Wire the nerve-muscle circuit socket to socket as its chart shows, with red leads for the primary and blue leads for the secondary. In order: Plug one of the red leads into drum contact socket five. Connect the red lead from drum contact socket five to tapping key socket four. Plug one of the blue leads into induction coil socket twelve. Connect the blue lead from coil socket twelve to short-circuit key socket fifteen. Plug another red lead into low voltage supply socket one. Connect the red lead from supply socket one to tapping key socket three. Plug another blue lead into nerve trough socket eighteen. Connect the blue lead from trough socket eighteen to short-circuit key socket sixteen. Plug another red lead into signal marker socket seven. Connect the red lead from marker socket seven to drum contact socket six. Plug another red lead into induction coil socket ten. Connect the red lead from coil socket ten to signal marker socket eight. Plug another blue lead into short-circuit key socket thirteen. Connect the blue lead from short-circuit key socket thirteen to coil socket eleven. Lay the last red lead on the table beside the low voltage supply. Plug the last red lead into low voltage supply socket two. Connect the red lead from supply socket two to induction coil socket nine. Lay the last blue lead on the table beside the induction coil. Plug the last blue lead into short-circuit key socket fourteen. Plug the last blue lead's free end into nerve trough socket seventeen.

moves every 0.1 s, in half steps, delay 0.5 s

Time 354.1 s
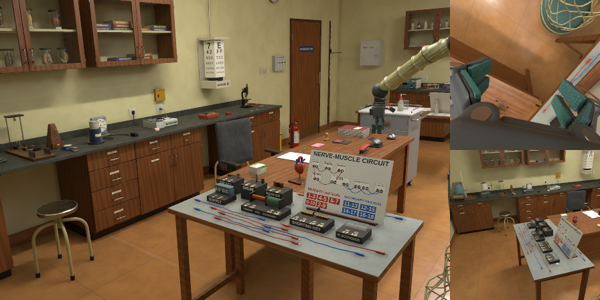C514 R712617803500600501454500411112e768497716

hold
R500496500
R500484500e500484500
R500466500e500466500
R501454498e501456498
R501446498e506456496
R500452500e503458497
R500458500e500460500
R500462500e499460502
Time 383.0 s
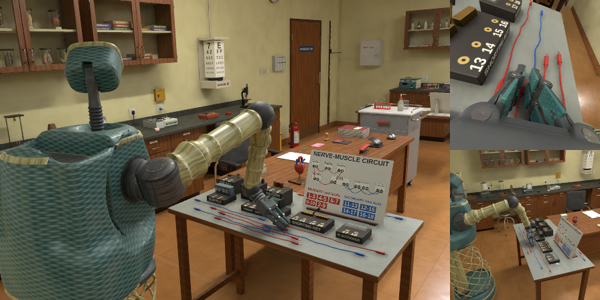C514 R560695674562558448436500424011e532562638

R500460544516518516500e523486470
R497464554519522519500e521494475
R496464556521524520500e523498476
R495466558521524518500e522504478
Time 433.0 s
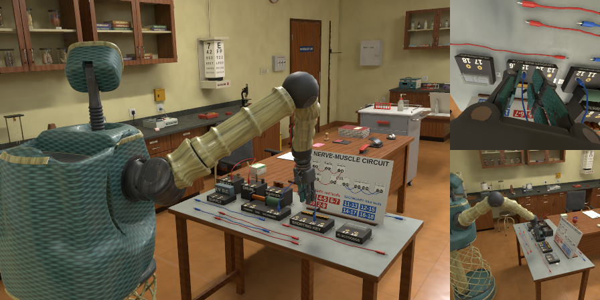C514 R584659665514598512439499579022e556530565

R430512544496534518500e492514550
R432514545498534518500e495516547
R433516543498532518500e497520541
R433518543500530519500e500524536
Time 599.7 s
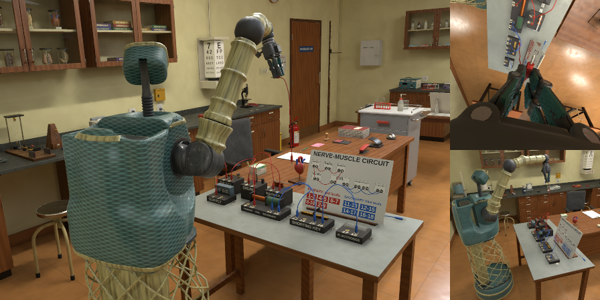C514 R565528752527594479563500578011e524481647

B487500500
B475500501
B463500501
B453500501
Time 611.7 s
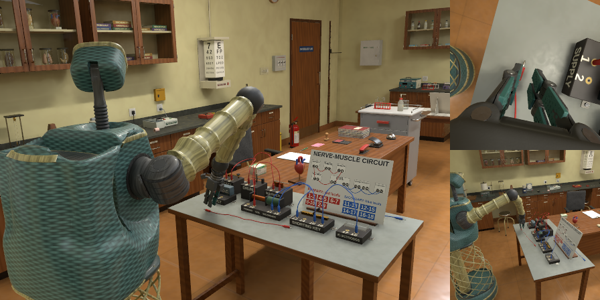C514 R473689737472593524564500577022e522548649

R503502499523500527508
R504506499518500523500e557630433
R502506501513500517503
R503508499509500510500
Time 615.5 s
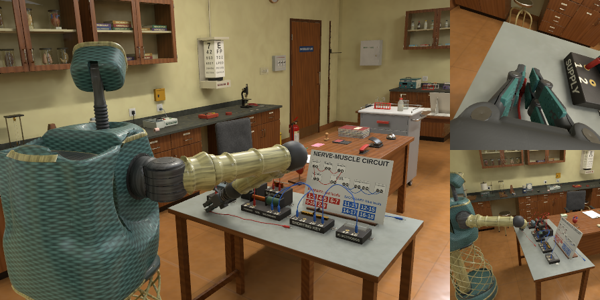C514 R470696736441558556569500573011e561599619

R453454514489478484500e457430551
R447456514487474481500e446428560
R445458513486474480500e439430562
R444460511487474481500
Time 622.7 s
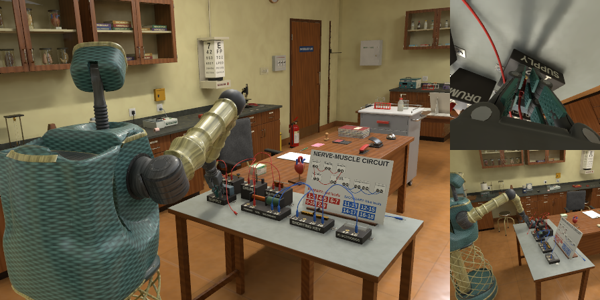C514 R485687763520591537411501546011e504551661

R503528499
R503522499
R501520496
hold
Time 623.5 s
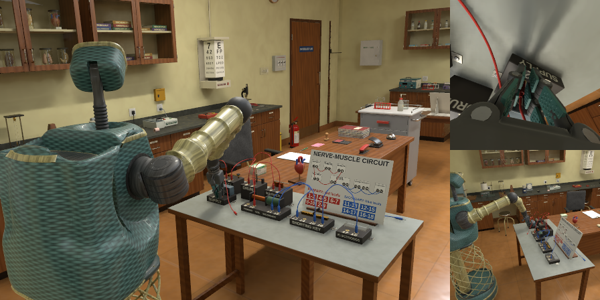C514 R485689764514595527411500546011e511559661

R501496496498502499500
hold
R501496498
R501496498499500497511
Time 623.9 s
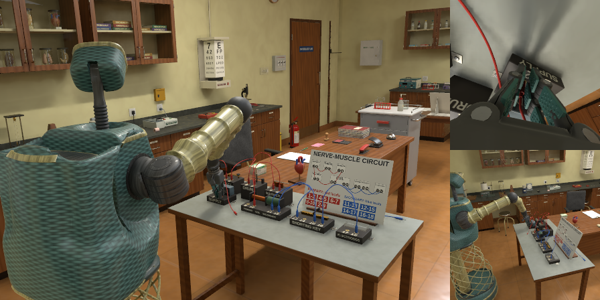C514 R485689764514595527411500546011e511559661

hold
R501496498
hold
R498500499
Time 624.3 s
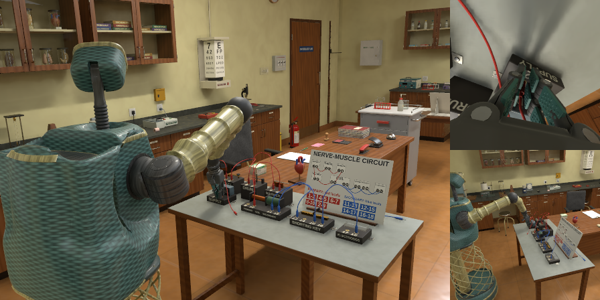C514 R485689764514596526411500546010e511559661

R497494497
R496484492499500502500
R494470487499498504500
R492458485494496504500e522482480
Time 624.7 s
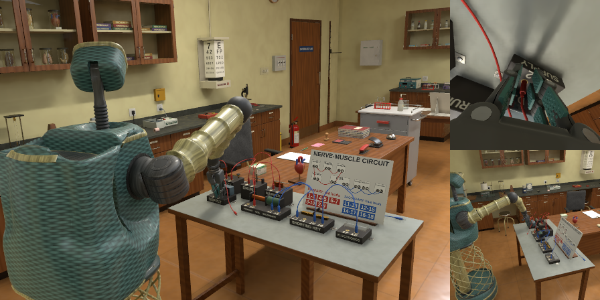C514 R485688763515596525411501546022e511558661

R492446480487492506500e531488477
R492442478482488509500e533494477
R496438482478484509500e530500479
R497436484473482510500e523508487
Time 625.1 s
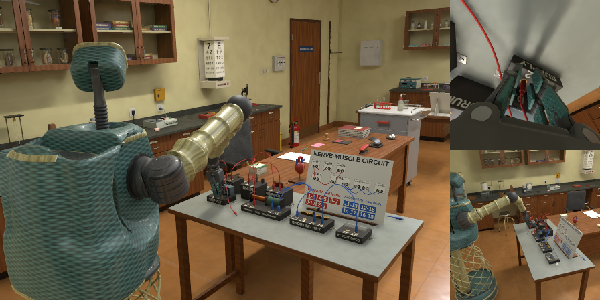C514 R484686762514596525411501546022e511557660

R496436486471482511500e515510494
R496440486471480511500e506510502
R502450482470480509500e498512506
R510462478470480507500e495514509
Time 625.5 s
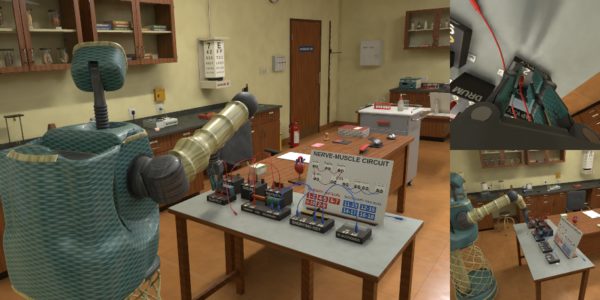C514 R483674758507598516408500540022e517553655

R518480472468480506500e494520511
R527498469469482504500e495528515
R530516468470482502500e494536517
R530528468470480502500
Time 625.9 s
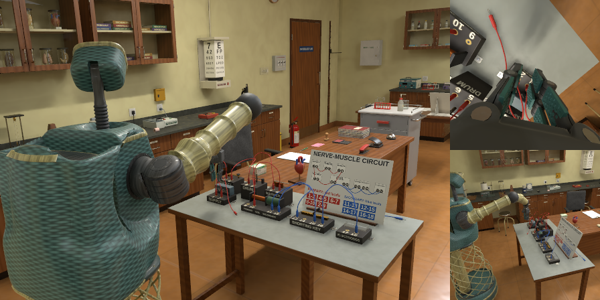C514 R482661755499600496403500526022e521555653

R532536469468480500500
R532538469468480500500
R532538469469480498500
R532538469467480497500
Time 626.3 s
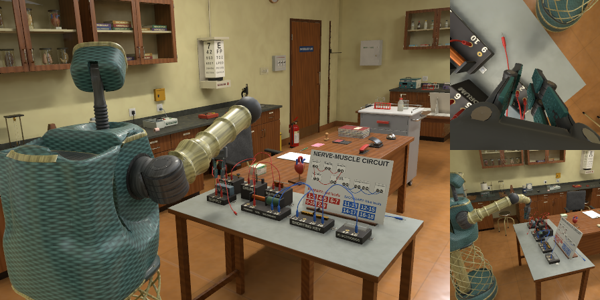C514 R487657749497597474401500512022e520558655

R529540470468480495500e475552525
R527540471468480494505e473552525
R527542469468480494500e461540527
R524544472471480492514e446530535
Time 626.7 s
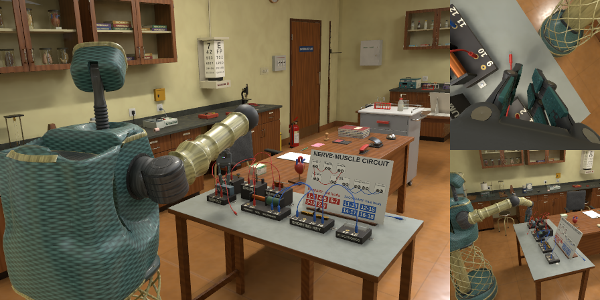C514 R493665742501588453400500497022e517567659

R518548477475482494500e440526535
R515550482479486493500e439526532
R511550485485490495500e449528525
R508544488491492497500e470528515
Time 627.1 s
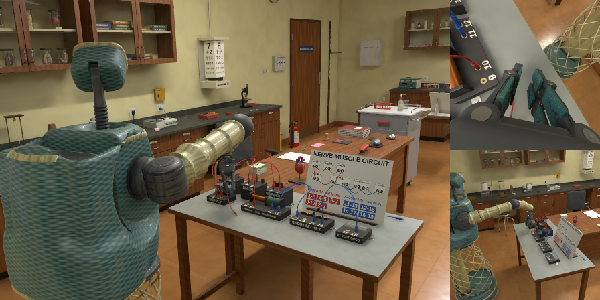C514 R500673735512574434402500482025e512577665

R504530493
R501518496
R499510497
hold
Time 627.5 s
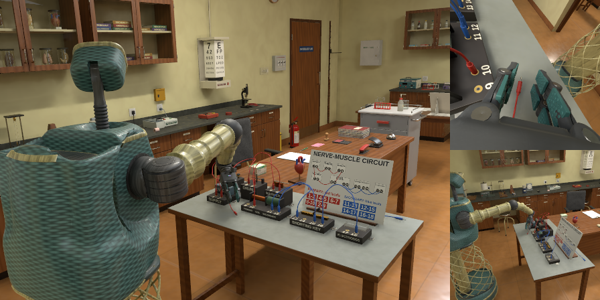C514 R504683730522561424404500471036e501584671

hold
R500498500
hold
hold
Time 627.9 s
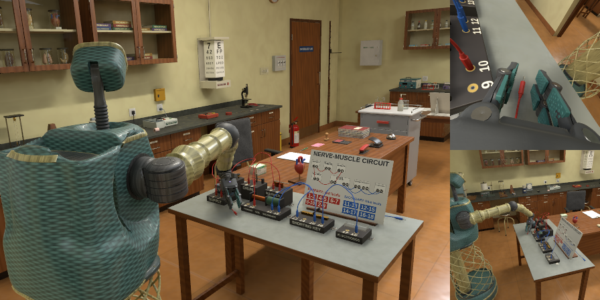C514 R505689729525558423405499469036e497588673

R499506497500500500492
R498512493501500498482
R499518491
R501520492
R499522496
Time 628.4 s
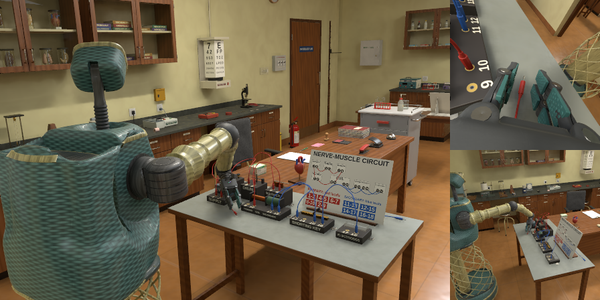C514 R505690729525559423405500469036e497588673

R501518498
R500512500
R500508500
hold
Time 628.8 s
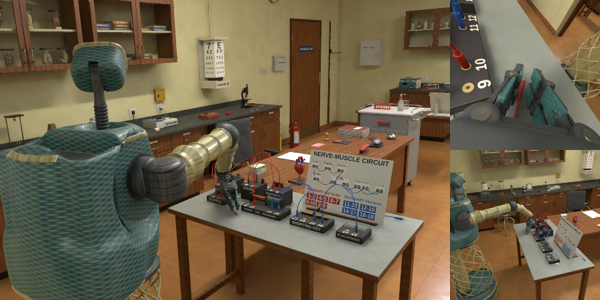C514 R505692727526559423405500469018e497589673

R498508499500500500491
R498508499502500501491
R498508499502500501491
R500508500500500500494
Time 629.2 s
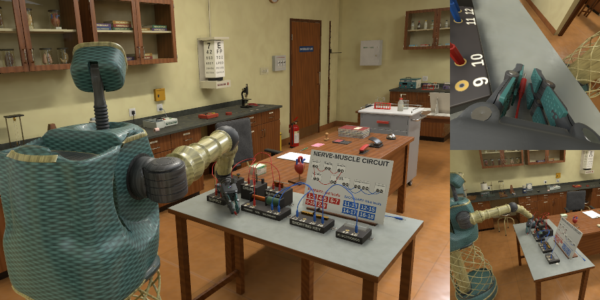C514 R505695727525558423405500469018e497591674

R500508500500500500494
R500508500500500500494
R500506500
R501500498
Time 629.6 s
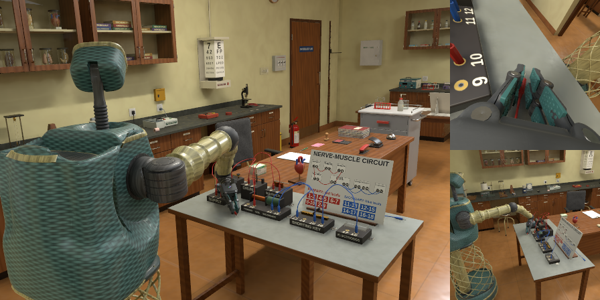C514 R505696727525559423405500469011e497592674

R501492498502500501500
R500478500504498501500
R502466501504496501500
R504462499509490503500
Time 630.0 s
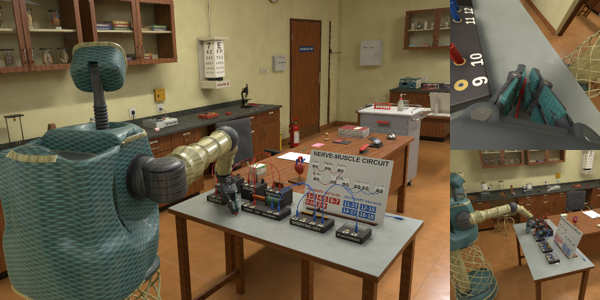C514 R505696727525558423405500469011e496592674

R506468500515484505500e530438481
R510474501518482508500e536438474
R512482502521480511500e535436472
R514484503525480513500
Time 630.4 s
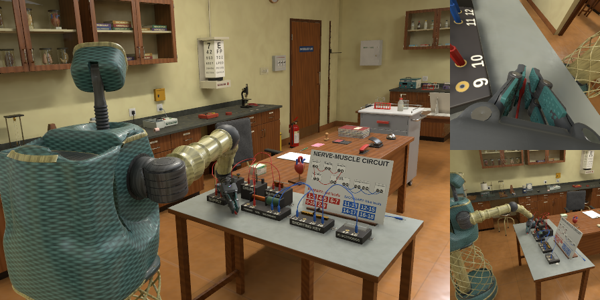C514 R505694727525559424405500468011e497589673

R514484503528482516500
R516484501528486518500
R519484500530490518500
R518482502532494519500
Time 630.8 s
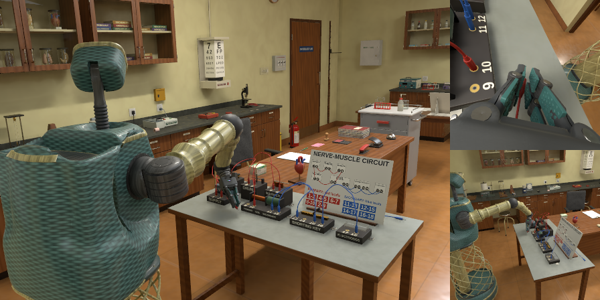C514 R506687727531567433409500458011e502576670

R516482503531500521500e572468438
R516484501529506520500e572480438
R517486499528512518500e567484440
R513488500528516516500
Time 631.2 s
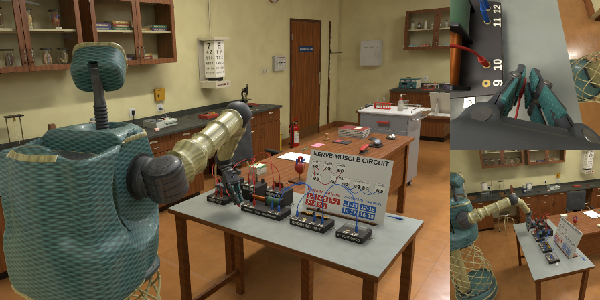C514 R510684727531582452416500446011e512563662

R508488501527520515500
R506488500525522515500
R508490501525524513500
R506492500524526510500
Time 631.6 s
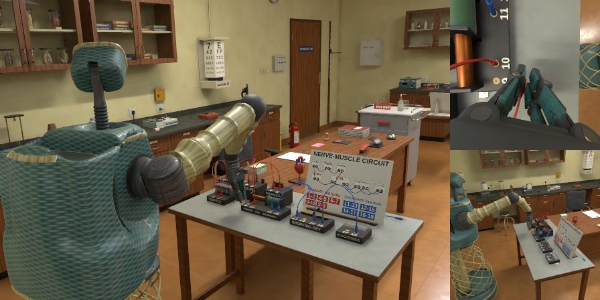C514 R513681727518595473416501446011e526555649

R504492499523528508500
R502492501521530505500
R499492502521530505500e511478472
R500494500520530503500e505478479
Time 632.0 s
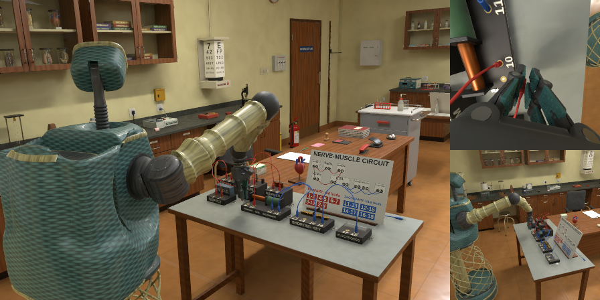C514 R516678727505599491409501458011e537552637

R500494500518530502500
R497492503518530502500
R497494503517530499500
R495496503518532498500
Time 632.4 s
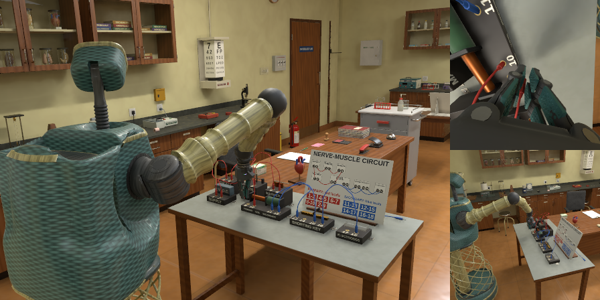C514 R517676728499600508402501479011e542547629

R494494504518532498500
R496494507516532495500
R496496505515534494500e389440553
R494496504513534494500e402458547
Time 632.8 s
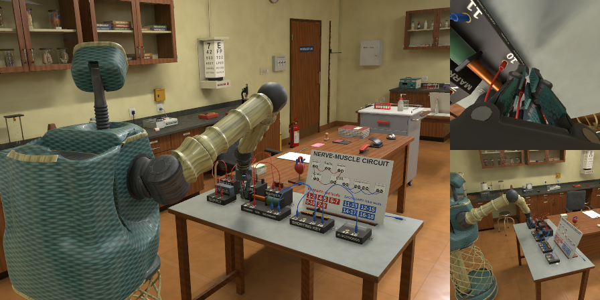C514 R517675728501597523400500502011e541541626

R496496507513532494500
R497498508513532494500
R499496508513534494500
R497496509511536493500
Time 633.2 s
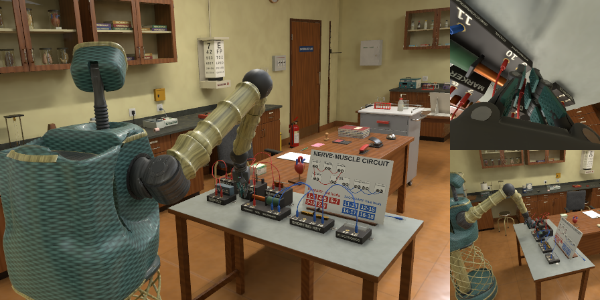C514 R516674729509593535403500526011e525528633

R499496510511534491500
R498498512511532491500
R501504511509530492500
R505508510506524494500
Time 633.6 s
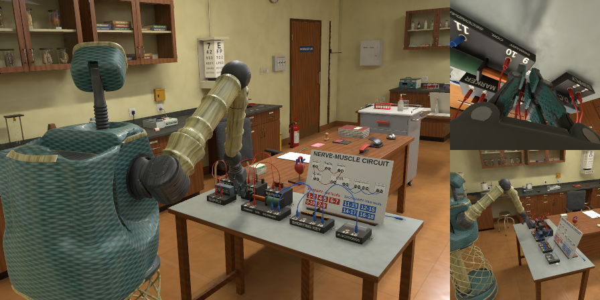C514 R516674730523589540413501549011e508522641

R507512511506516496500
R508512509503508497500
R506510506501504498500
R503504503
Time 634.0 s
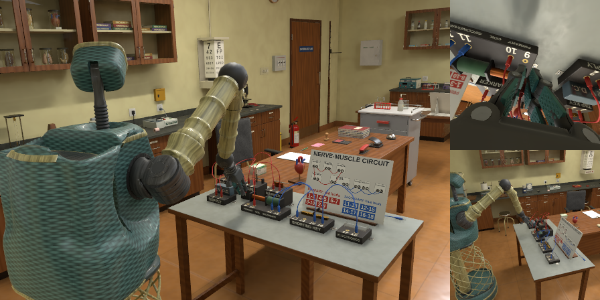C514 R516673732538584539428500569011e506524645

hold
R500500500
hold
hold
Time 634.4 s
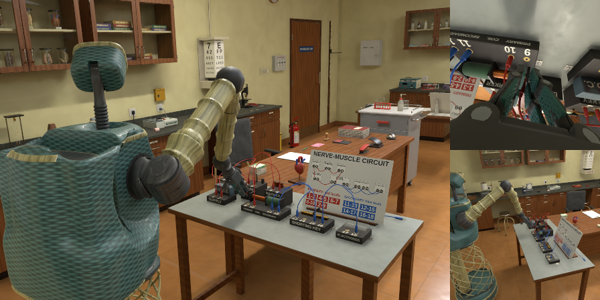C514 R517675735546581537437500578011e503528649

R500506500
R501516498
R503528499
R503538499502500501500
R502536501
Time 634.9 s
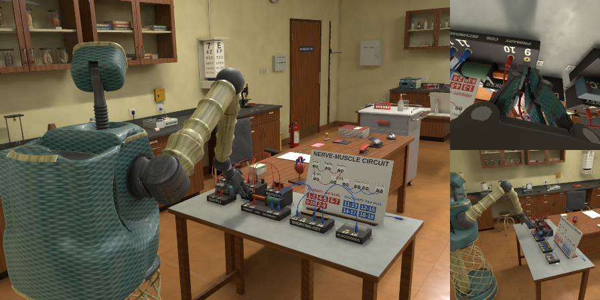C514 R518676735546581536438500579011e503529650

R502526501
R500518500
R498514499
R498510499
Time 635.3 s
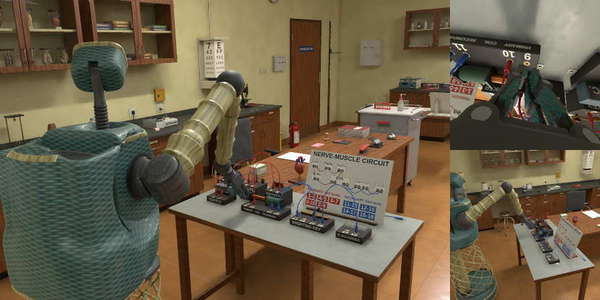C514 R518681735546581536438500579011e503531651

R500506500
R500504500
hold
hold
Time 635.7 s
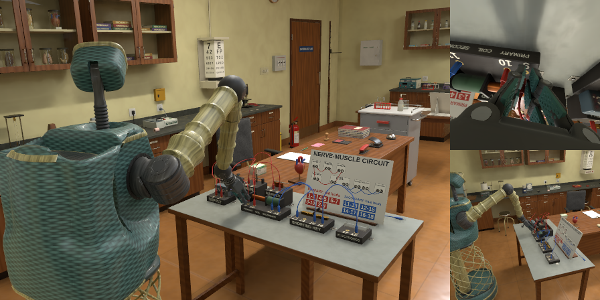C514 R518686735546581537438499579011e505536654

R501502498496500505500
R501502498492500512500
R501502498486500516500
R499502497483500520500
R498502499482500521500
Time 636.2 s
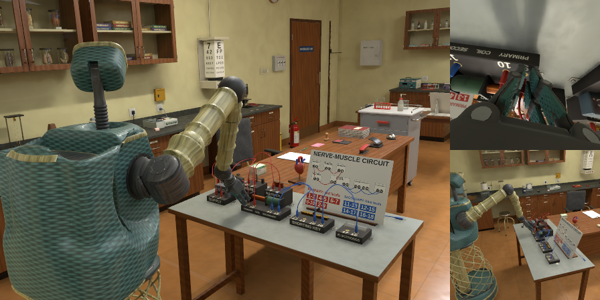C514 R518687735546580537438499579011e505537654

R498500499482500521500
R501502498485498520500
R501504498487498519500
R501514498492500512500
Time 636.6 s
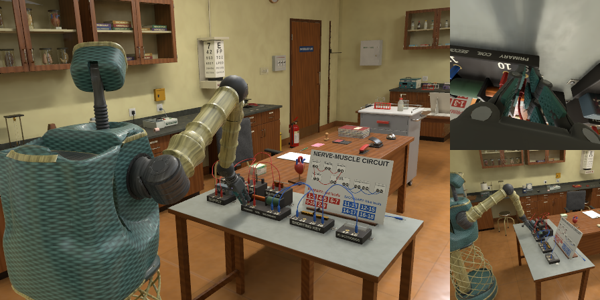C514 R519687735539586532438499579011e506536653

R501522498
R499528497
R498528499
R501522498e512520502
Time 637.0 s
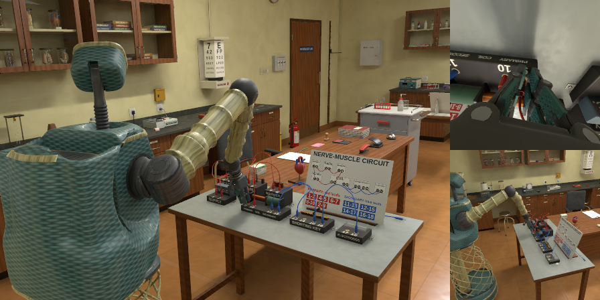C514 R518687735526594522438499578011e516539648

hold
hold
R501508498
R501498498
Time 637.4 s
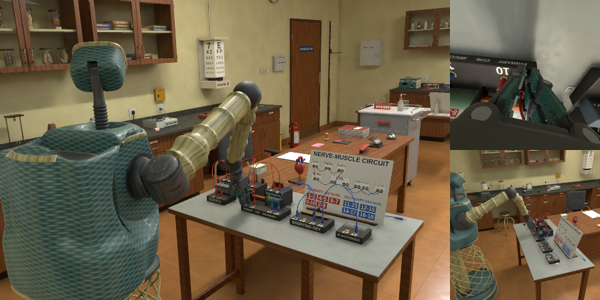C514 R518689735524595520438499578011e520542647

R501494498
hold
hold
R499496497499500497511
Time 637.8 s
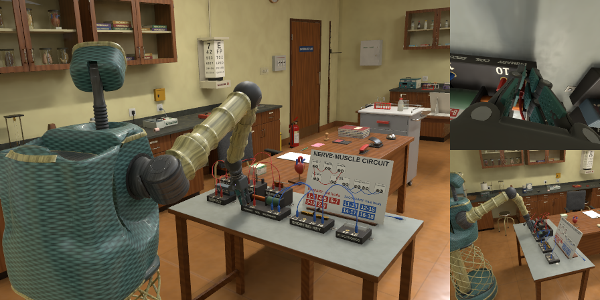C514 R518689735524595520438499578010e520542647

hold
R501496498500500500500
hold
R498496499
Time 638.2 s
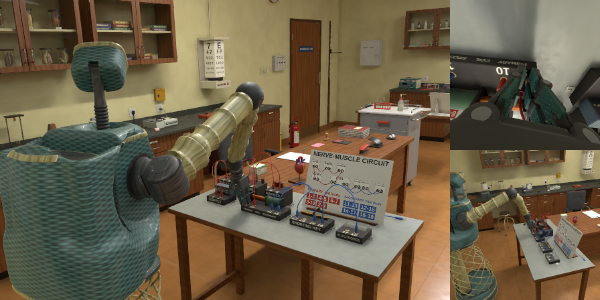C514 R518688735522596519438499578010e522543646

R495488496
R488472492e498478489
R482454485e498466480
R479438482e496454473
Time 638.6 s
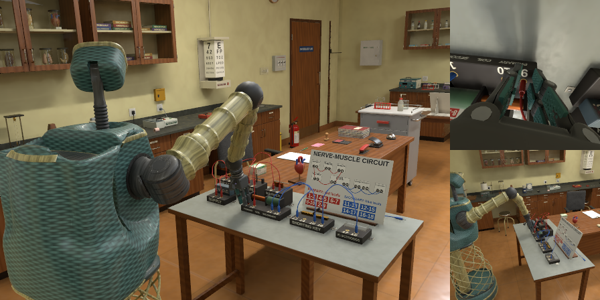C514 R518688735522596519438499578022e521542646

R477428482498500499500e496448467
R477420482e496446463
R479414482e497444459
R479410482e498446455
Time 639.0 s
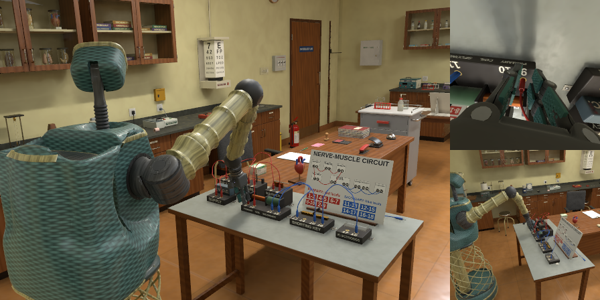C514 R516684734522596519438499578022e521540645

R482408485e501450452
R486410487e501454452
R491410489e503456453
R491412490e503462454
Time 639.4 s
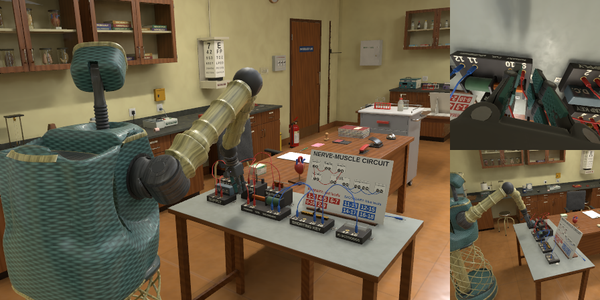C514 R512668730523596519438500578022e520529638

R491414490e502466456
R494428492e501472465
R495450496e499482477
R498474499e500492487
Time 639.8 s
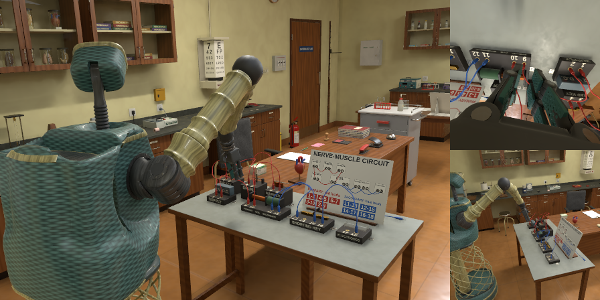C514 R508648726523596518438500578022e520517628

Re499498496
R500498500
hold
hold
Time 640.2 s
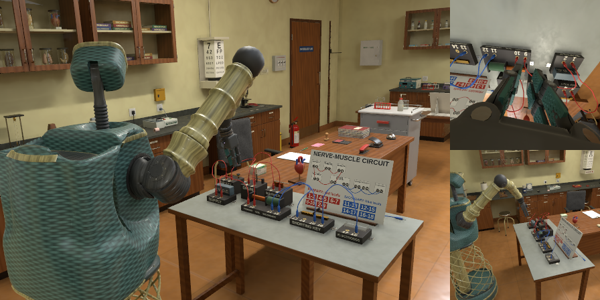C514 R507631724523596518438500578022e520509618

B502500500
B510500500
B521500500
B532500500
B542500500
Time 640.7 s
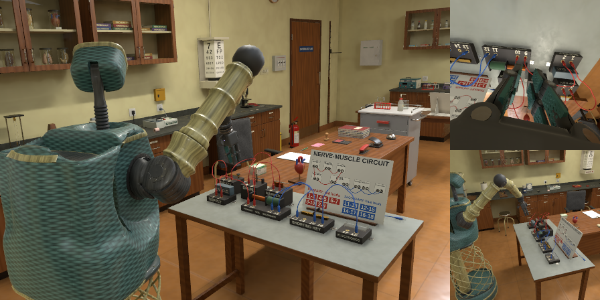C514 R507629724523596518438500578022e520508616

B550500500
B555500500
B558500500
B560500500
